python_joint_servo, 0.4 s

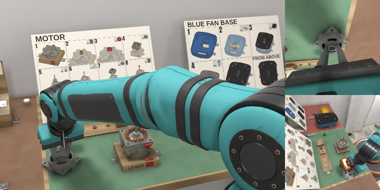R joints -13 -10 124 -6 46 16, 592 105 39, 35 0 -94, 0 100 0, 25. Camera -180 280 655, 76 -43 -49, -48 -88 2
arm.servo_j([-0.228, -0.170, 2.164, -0.111, 0.796, 0.288])
arm.gripper.move(0.025)

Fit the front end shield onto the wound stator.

arm.servo_j([-0.211, -0.221, 2.118, -0.152, 0.899, 0.410])
arm.gripper.move(0.000)
